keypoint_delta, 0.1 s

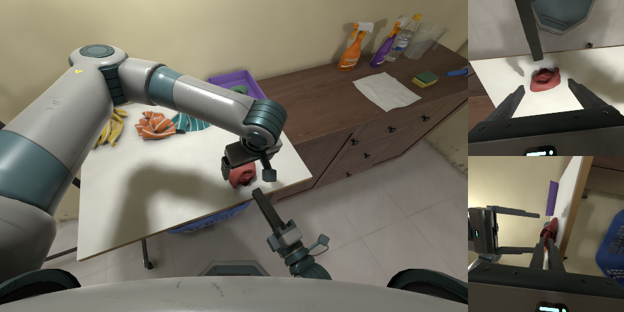R 70 580 252, -46 -1 89, 0 100 1, 10. L 32 537 316, -9 98 20, -92 0 -40, 115. Base. Head 0 56. Camera 1446, 0 83 56, 100 0 0

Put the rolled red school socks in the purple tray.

R500500500 L499524496493498501498497513 B500500500 E500500
